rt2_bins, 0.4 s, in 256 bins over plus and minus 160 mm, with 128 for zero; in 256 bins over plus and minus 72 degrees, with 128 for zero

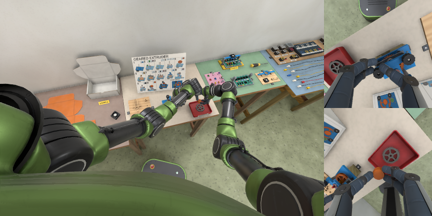R 617 -145 134, 6 20 -98, -23 -95 -21, 19, tips 0 -18 145, 12 17 146, -12 18 146. L 568 5 116, -3 -1 -100, 11 99 -2, 6, tips 0 11 143, 12 -10 144, -12 -15 146. Base. Head 13 63. Camera 88 12 962, 44 10 -89, 22 -98 0

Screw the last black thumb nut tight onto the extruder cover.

0 129 130 128 128 128 128 246 128 128 128 128 128 128 128 128 128 130 129 128 127 128 46 237 128 132 130 128 126 129 128 126 129 128 129 128 128 128
